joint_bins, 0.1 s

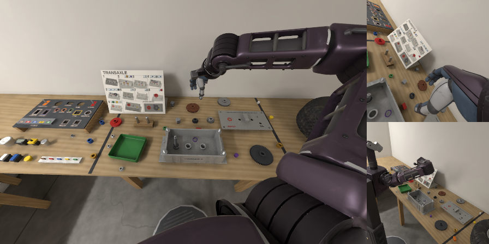R joints 138 59 -132 120 -101 58 -119, 486 -220 372, 0 0 -100, 100 2 0, 53, tips 13 7 105, 20 72 106, 5 71 105, -8 34 56, -18 33 51. Torso joints 802. Base. Head -20 50. Camera 123 -29 669, 60 -22 -77, -34 -94 0

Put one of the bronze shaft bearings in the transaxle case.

128 128 128 128 128 128 128 143 128 130 128 128 128 128 128 126 128 128 128 128 128 128 128 128 128 128 128 128 128
